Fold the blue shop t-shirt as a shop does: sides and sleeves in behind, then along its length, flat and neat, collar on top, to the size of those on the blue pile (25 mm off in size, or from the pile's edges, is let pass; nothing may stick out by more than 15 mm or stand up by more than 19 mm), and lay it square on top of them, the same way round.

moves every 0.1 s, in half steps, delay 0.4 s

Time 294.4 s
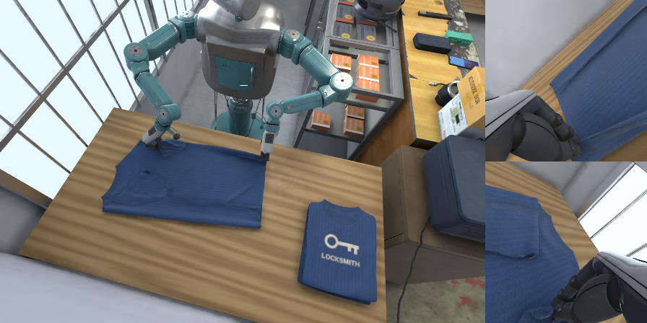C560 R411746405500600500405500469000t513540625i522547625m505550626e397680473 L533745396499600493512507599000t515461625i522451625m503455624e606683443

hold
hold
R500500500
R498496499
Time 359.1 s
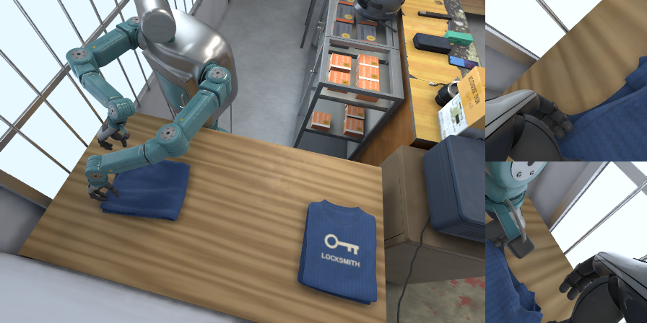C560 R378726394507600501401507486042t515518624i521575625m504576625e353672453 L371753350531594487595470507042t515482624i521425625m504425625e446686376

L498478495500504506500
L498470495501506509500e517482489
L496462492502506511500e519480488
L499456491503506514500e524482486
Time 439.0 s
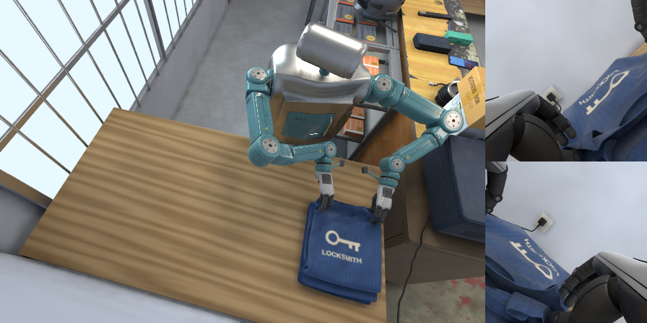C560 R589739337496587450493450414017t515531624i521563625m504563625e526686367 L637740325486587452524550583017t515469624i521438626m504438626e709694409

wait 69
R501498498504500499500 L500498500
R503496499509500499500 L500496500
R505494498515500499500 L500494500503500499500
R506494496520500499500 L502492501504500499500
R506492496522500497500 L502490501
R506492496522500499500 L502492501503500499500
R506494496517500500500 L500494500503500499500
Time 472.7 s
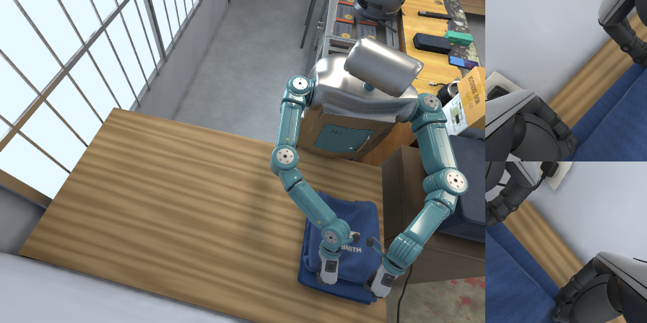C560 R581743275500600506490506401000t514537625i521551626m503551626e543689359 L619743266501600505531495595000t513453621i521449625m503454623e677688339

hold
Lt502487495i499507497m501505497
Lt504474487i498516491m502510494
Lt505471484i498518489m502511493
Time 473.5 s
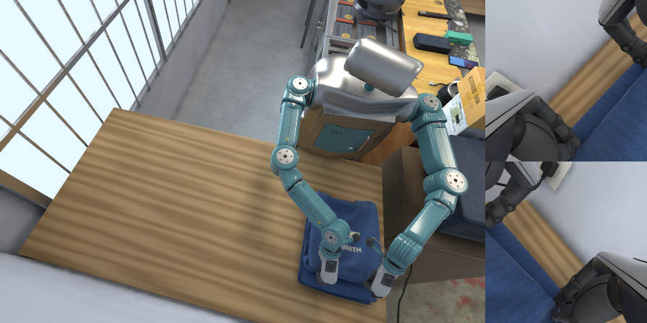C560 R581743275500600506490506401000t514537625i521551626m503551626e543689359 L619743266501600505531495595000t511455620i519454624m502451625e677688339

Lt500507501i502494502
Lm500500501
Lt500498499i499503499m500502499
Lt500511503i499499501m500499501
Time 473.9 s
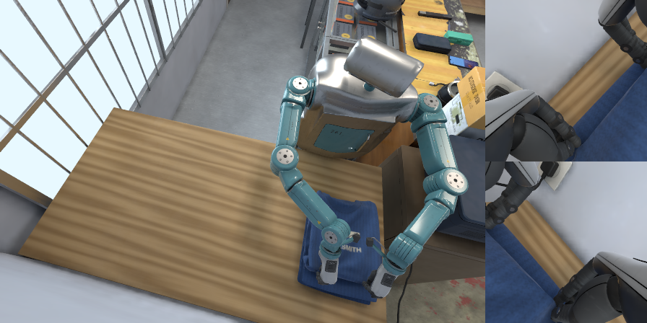C560 R581743275500600506490506401000t514537625i521551626m503551626e543689359 L619743266501600505531495595000t512455619i523453624m503450625e677688339

Lt501507503
Li499498501m501499501
Lt501501501i499502499m501501499
Lt501499501i499505498m500504499
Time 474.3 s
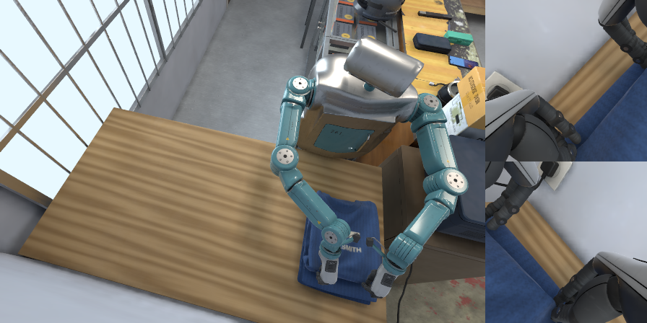C560 R581743275500600506490506401000t514537625i521551626m503551626e543689359 L619743266501600505531495595000t512459620i523450625m503450625e677688339

hold
Lt502493498i499506498m500503498
Lt504478491i498515493m501507495
Lt505467483i497523488m502511493
Lt506469484i497523487
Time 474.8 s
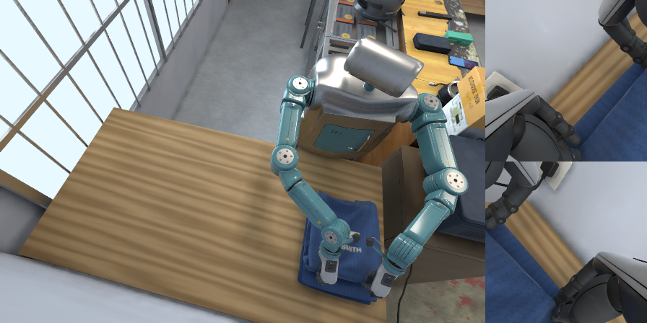C560 R581743275500600506490506401000t514537625i521551626m503551626e543689359 L619743266501600505531495595001t513467623i522450625m504450625e677688339

Lm502509495
Lt506472485i498521487m501508495
Lt505477488i499514491m501504496
Lt503484493i499509495m500502498
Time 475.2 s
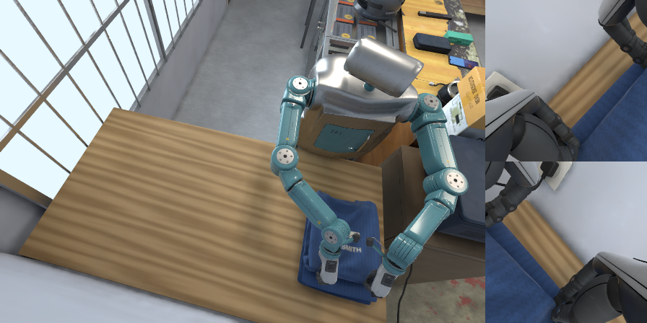C560 R581743275500600506490506401000t514537625i521551626m503551626e543689359 L619743266501600505531495595000t513460621i519454624m504455623e677688339

Lt502492496i501505497m499500499
Lt502501500i503501500m499498501
Lt501507501i504498501m499497502
hold
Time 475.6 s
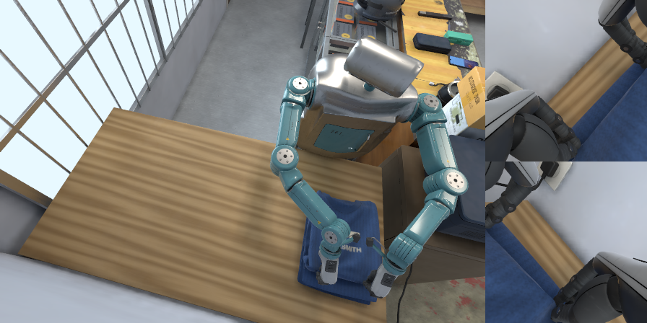C560 R581743275500600506490506401000t514537625i521551626m503551626e543689359 L619743266501600505531495595000t513458621i521454624m505454624e677688339

Lm500498501
Lt501496499i499503499m501501499
L500498500t501500500i500497500m501495500
L500496500t501511502i501483502m500484501
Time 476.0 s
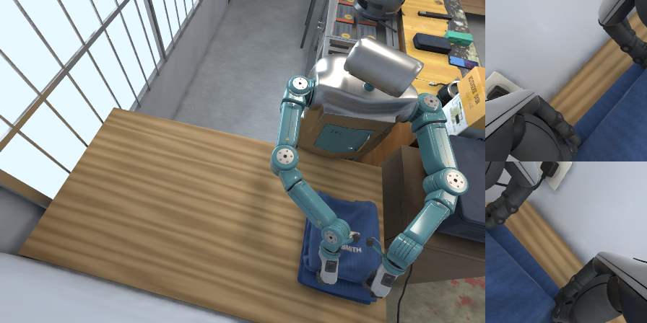C560 R581743275500600506490506401000t514537625i521551626m503551626e543689359 L619743266501600505531495595000t514460621i522451625m503451625e677688339

L500492500t501520503i501477502m500477501
L499488502t500518502i500480500m500482500
L501486503503500499500t500510501i499488499m500489500
L501488504
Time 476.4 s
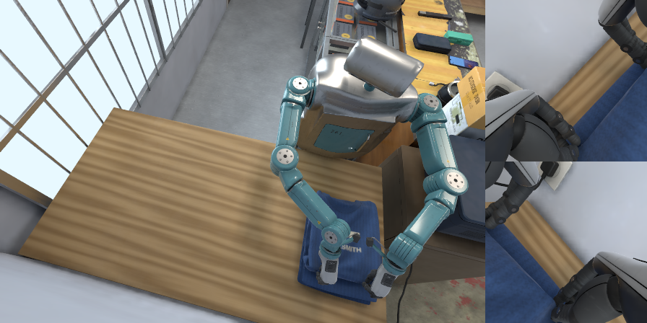C560 R581743275500600506490506401000t514537625i521551626m503551626e543689359 L619743266501600505531495595000t514463621i522449625m504447625e677688339

L500492506i499497500
L499496508503500499500t501499500i499500499m501500499
L500502513
L499508515503500499500
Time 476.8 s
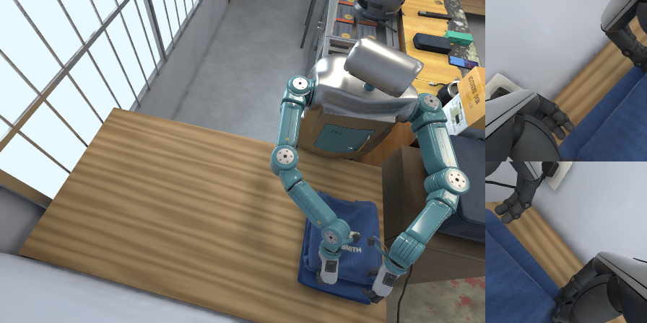C560 R581743275500600506490506401000t514537625i521551626m503551626e543689359 L619740267502600506530494595041t514482624i522426626m503426626e678687339

L500514513
L499516508
L501518504
L499518502
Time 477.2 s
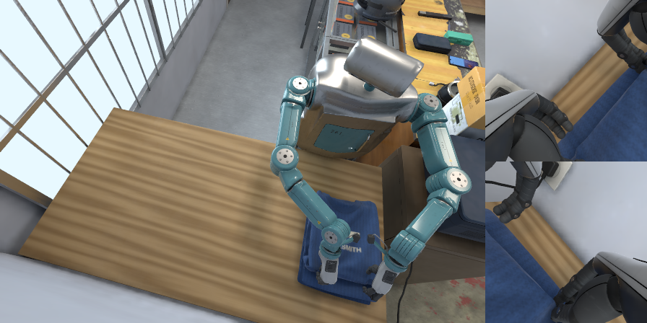C560 R581743275500600506490506401000t514537625i521551626m503551626e543689359 L619740269502600507530493595041t515481624i521425625m504425625e679686339

L500518500
L499518497
L499516497
L501512498
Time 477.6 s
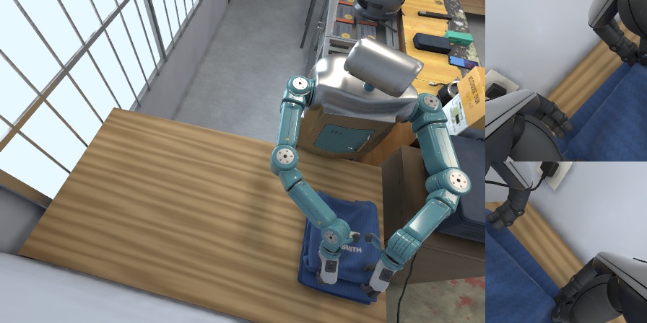C560 R581743275500600506490506401000t514537625i521551626m503551626e543689359 L619743271503600508530492595041t515481624i521425625m504425625e680688339

L501508498t500500501
L501508498
hold
L501506498
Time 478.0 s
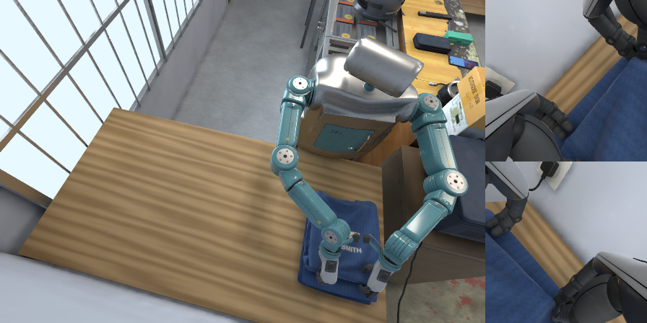C560 R581743275500600506490506401000t514537625i521551626m503551626e543689359 L619746270503600508530492595041t515482624i521425625m504425625e679690339

hold
hold
Lt500498499
L502506501t500493499i500503500m500504500
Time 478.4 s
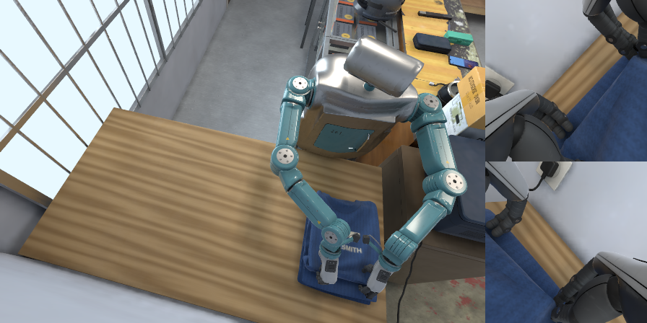C560 R581743276500600505490505401000t514537625i521551626m503551626e543689359 L619747270503600508531492595042t515483625i521425625m504425625e678690339

L503506503502500501500i500503501
L503506503t500495500i500503501m500504501
L503506503503500499500t501495500i500504500m500504500
L503506503i500506500m500505500
L503506503503500499500t500495500i500506500m500505500
L504506506503500499500t500495500i500505500m500505500
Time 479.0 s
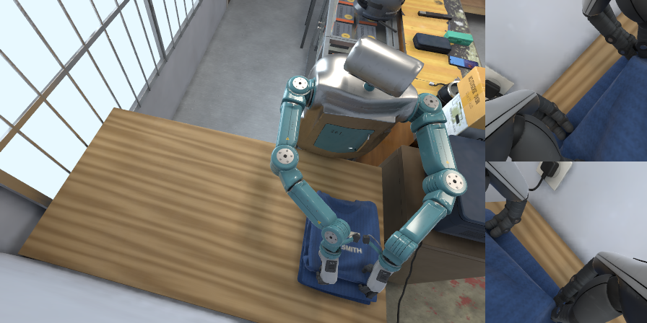C560 R581743276500600505490506401000t514537625i521551626m503551626e543689359 L619747271503600509531491595038t515481624i521427625m504428625e679690339

L502506505503500499500t500495500i500506500m500505500
L502506505t500495500i500506500m500505500
L504506506t500495500i500507500m500506500e509494499
L504506506497500501500t501494500i500507500m500506500
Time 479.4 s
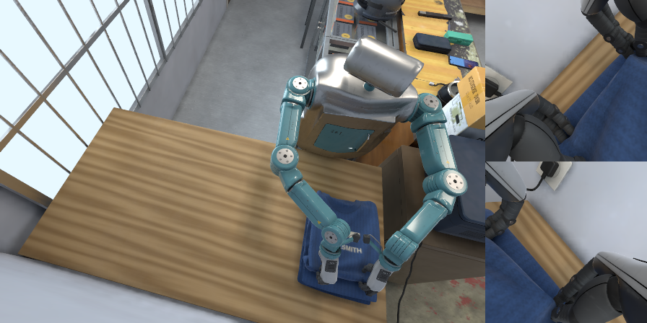C560 R581743275500600505490505401000t514537625i521551626m503551626e543689359 L619747271503599511531489595029t515477624i521433626m504433625e679690339

L504506506495500502500t500494499i500508499m500506499
L504506508490500503500t500493500i500509499m500506500
L505506508488500504500t500496500i500509499m500506500
L504506508488500504500t500499500i500502499m500506500
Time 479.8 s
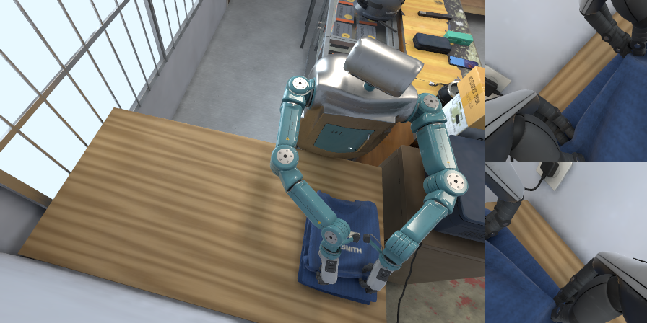C560 R581743275500600505490506401000t514537625i521551626m503551626e543689359 L620747273504599512531488594019t515473625i521439626m504438626e679689339

L504508508490500503500i499501498m500507499
L502508505493500502500m500507499
Lt501491498i499510497m500503498
Lt502476492i498521493m500507495
